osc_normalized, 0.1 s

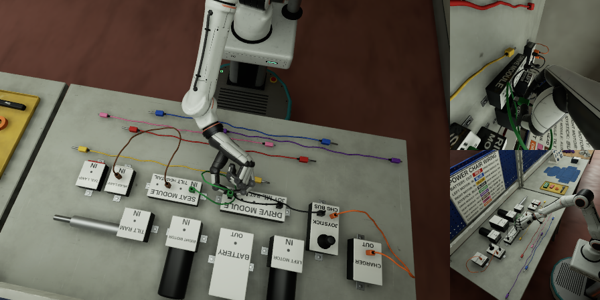R 778 36 948, 91 1 -41, -2 100 -3, 3, tips 24 50 154, 26 84 156, 9 64 89, -14 60 80, -31 59 73. Base. Camera 968 47 1790, -37 -6 -93, -18 98 1

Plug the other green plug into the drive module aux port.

[-0.002, 0.004, -0.038, 0.003, -0.010, 0.011, 1.00, 0.000, 0.000, 0.000, 0.000, 0.000, 0.000, 0.000, 0.000, 0.000, 0.000, 0.000, 0.000, 0.000, 0.000, 0.000, 0.000, 0.000, 0.000]
